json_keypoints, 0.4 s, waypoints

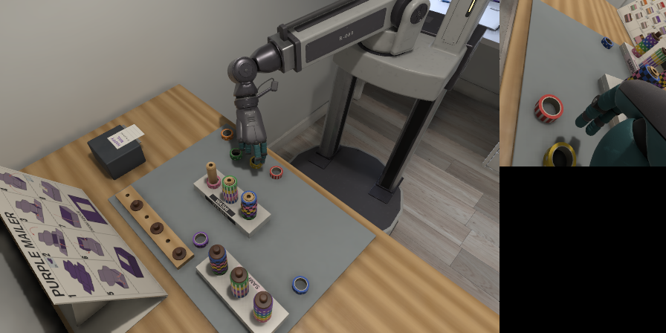R 553 -106 63, -1 0 -100, 63 77 -1, 52, tips 15 14 122, 23 81 123, 6 81 123, -8 31 78, -18 32 70. Base. Camera 1087 303 805, -49 -41 -77, -62 78 -1
{"arm": {"points": [553.6, -106.0, 183.2, 530.0, -134.0, 63.4, 575.7, -78.1, 63.0], "thumb": [15.4, 13.7, 121.9], "index": [23.5, 80.9, 122.5], "middle": [6.3, 81.1, 122.6], "ring": [-8.4, 31.0, 78.4], "little": [-18.5, 31.8, 70.4]}, "base": [0.0, 0.0, 0.000]}

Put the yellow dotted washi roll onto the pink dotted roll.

{"arm": {"points": [553.0, -106.8, 175.4, 532.2, -131.5, 55.5, 573.2, -82.1, 55.4], "thumb": [15.4, 18.7, 121.9], "index": [23.5, 73.9, 122.5], "middle": [6.3, 76.1, 122.6], "ring": [-8.4, 31.0, 78.3], "little": [-17.8, 32.4, 69.7]}, "base": [0.2, -0.1, 0.000]}
